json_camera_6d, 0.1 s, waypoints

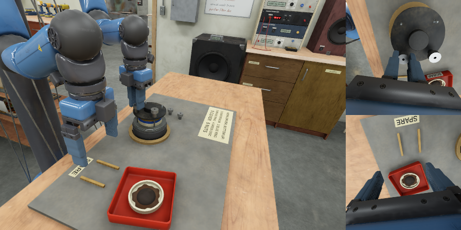R -167 64 415, -7 85 52, 33 -47 81, 94. L -119 -37 620, -7 85 52, 83 34 -45, 22. Base. Camera 1287, 7 -85 -52
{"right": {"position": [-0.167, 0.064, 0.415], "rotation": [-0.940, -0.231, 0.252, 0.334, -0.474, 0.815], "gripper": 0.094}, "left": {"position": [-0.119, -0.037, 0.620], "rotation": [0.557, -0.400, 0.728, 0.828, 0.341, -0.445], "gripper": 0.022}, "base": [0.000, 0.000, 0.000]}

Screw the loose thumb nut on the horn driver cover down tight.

{"right": {"position": [-0.167, 0.065, 0.415], "rotation": [-0.942, -0.226, 0.247, 0.328, -0.472, 0.818], "gripper": 0.094}, "left": {"position": [-0.118, -0.037, 0.620], "rotation": [0.965, -0.074, 0.251, 0.252, 0.522, -0.815], "gripper": 0.000}, "base": [0.001, -0.001, 0.000]}
